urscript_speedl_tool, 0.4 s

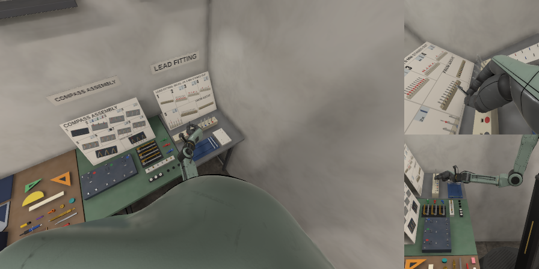R -82 785 593, -44 34 83, 90 9 44, 0, tips 19 47 149, 22 68 151, 8 53 78, -13 51 69. Base. Head 14 56. Camera 1689, 0 83 56, 100 0 0

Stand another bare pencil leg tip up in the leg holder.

speedl(in_tool([-0.018, -0.002, 0.005, 0.00, 0.00, 0.00]), a=5)
rq_move(254)
set_thumb([0.000, 0.000, 0.000])
set_index([0.000, 0.000, 0.000])
set_middle([0.000, 0.001, 0.003])
set_ring([0.000, 0.000, 0.000])
set_base([0.000, 0.000, 0.000])
set_head([0.00, 0.00])
